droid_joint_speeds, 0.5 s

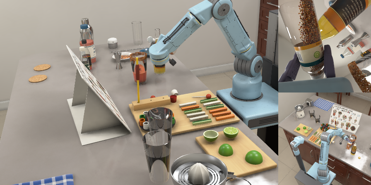R joints -27 29 -24 104 -96 108 36, 502 -105 160, -22 -96 -19, 52 5 -85, 48. Torso joints 456. Base. Camera 930 1490 714, -18 -89 -43, -97 23 -8

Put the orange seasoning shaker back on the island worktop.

[0.04, -0.12, 0.14, 0.15, 0.12, -0.20, 0.81, 0.47, 0.000, 0.000, 0.000, 0.000]
